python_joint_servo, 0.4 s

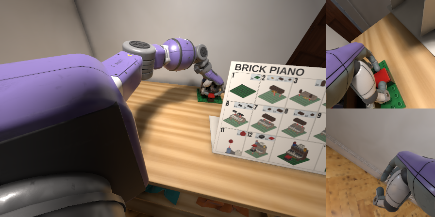R joints 49 123 4 97 -82 77 -131, 454 -490 327, 0 0 -100, 76 -65 0, 7, tips 17 31 107, 18 63 108, 6 44 74, -10 40 66. L joints -53 125 79 52 126 -57 -54, 650 406 34, 0 0 -100, -78 63 0, 16, tips 18 -25 107, 18 -67 108, 6 -44 63, -11 -43 56. Torso joints 260. Base. Head 60 40. Camera 171 74 391, 38 66 -64, 87 -50 0
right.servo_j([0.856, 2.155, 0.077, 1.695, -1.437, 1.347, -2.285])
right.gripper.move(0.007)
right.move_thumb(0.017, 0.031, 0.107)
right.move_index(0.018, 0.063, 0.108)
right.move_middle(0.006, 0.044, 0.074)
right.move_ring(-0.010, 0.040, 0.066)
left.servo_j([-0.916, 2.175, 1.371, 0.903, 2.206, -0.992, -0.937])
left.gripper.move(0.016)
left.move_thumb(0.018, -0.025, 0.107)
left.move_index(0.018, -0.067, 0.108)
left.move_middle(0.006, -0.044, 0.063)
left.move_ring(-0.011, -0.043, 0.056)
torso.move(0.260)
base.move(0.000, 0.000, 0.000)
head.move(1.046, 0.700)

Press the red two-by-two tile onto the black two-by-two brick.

right.gripper.move(0.006)
right.move_thumb(0.017, 0.032, 0.106)
right.move_ring(-0.010, 0.040, 0.065)
left.servo_j([-0.925, 2.184, 1.372, 0.890, 2.211, -0.988, -0.943])
left.gripper.move(0.001)
left.move_thumb(0.018, -0.031, 0.105)
left.move_index(0.019, -0.059, 0.105)
